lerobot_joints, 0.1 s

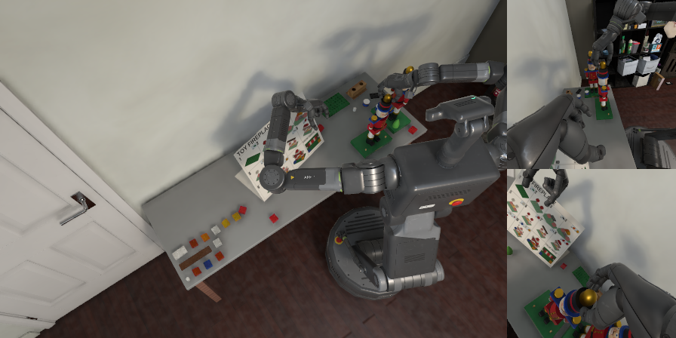R joints 94 34 -88 116 70 -64 43, 421 -7 368, 1 0 -100, 72 70 1, 36, tips 15 21 124, 24 72 126, 6 72 125, -10 41 62, -22 40 55. L joints 41 74 -28 103 121 -83 -15, 351 296 380, -39 -32 -86, -64 77 0, 39, tips 15 -9 124, 15 -84 125, 6 -43 74, -10 -40 66, -22 -39 60. Torso joints 384. Base. Camera -483 598 1684, 46 0 -89, -15 -99 -8
{"right_j1.pos": 94.4, "right_j2.pos": 33.6, "right_j3.pos": -87.6, "right_j4.pos": 115.7, "right_j5.pos": 70.5, "right_j6.pos": -64.1, "right_j7.pos": 43.0, "right_grip.pos": 38, "right_thumb_x.pos": 15.0, "right_thumb_y.pos": 20.8, "right_thumb_z.pos": 124.2, "right_index_x.pos": 23.6, "right_index_y.pos": 72.0, "right_index_z.pos": 125.5, "right_middle_x.pos": 6.1, "right_middle_y.pos": 71.9, "right_middle_z.pos": 125.1, "right_ring_x.pos": -9.7, "right_ring_y.pos": 40.9, "right_ring_z.pos": 61.6, "right_little_x.pos": -21.7, "right_little_y.pos": 39.7, "right_little_z.pos": 55.0, "left_j1.pos": 40.8, "left_j2.pos": 73.6, "left_j3.pos": -28.0, "left_j4.pos": 103.3, "left_j5.pos": 121.2, "left_j6.pos": -82.6, "left_j7.pos": -15.1, "left_grip.pos": 41, "left_thumb_x.pos": 14.7, "left_thumb_y.pos": -9.3, "left_thumb_z.pos": 124.4, "left_index_x.pos": 14.7, "left_index_y.pos": -83.7, "left_index_z.pos": 125.3, "left_middle_x.pos": 6.4, "left_middle_y.pos": -43.3, "left_middle_z.pos": 74.1, "left_ring_x.pos": -9.8, "left_ring_y.pos": -40.0, "left_ring_z.pos": 66.2, "left_little_x.pos": -21.7, "left_little_y.pos": -39.2, "left_little_z.pos": 59.9, "t1.pos": 383.7, "forward.pos": 0.0, "left.pos": 0.0, "turn_left.pos": 0.0}

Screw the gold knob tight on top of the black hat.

{"right_j1.pos": 91.8, "right_j2.pos": 34.7, "right_j3.pos": -85.1, "right_j4.pos": 108.2, "right_j5.pos": 89.1, "right_j6.pos": -58.0, "right_j7.pos": 6.1, "right_grip.pos": 37, "right_thumb_x.pos": 15.4, "right_thumb_y.pos": 21.4, "right_thumb_z.pos": 124.2, "right_index_x.pos": 23.7, "right_index_y.pos": 72.3, "right_index_z.pos": 125.5, "right_middle_x.pos": 6.1, "right_middle_y.pos": 71.6, "right_middle_z.pos": 125.1, "right_ring_x.pos": -9.7, "right_ring_y.pos": 40.4, "right_ring_z.pos": 64.0, "right_little_x.pos": -21.5, "right_little_y.pos": 39.4, "right_little_z.pos": 56.6, "left_j1.pos": 40.8, "left_j2.pos": 73.6, "left_j3.pos": -27.9, "left_j4.pos": 103.2, "left_j5.pos": 121.3, "left_j6.pos": -82.7, "left_j7.pos": -15.2, "left_grip.pos": 41, "left_thumb_x.pos": 14.6, "left_thumb_y.pos": -9.4, "left_thumb_z.pos": 124.4, "left_index_x.pos": 14.8, "left_index_y.pos": -84.3, "left_index_z.pos": 125.3, "left_middle_x.pos": 6.5, "left_middle_y.pos": -43.4, "left_middle_z.pos": 73.4, "left_ring_x.pos": -9.8, "left_ring_y.pos": -40.0, "left_ring_z.pos": 66.2, "left_little_x.pos": -21.5, "left_little_y.pos": -39.2, "left_little_z.pos": 60.0, "t1.pos": 384.2, "forward.pos": 0.0, "left.pos": 0.2, "turn_left.pos": 0.0}
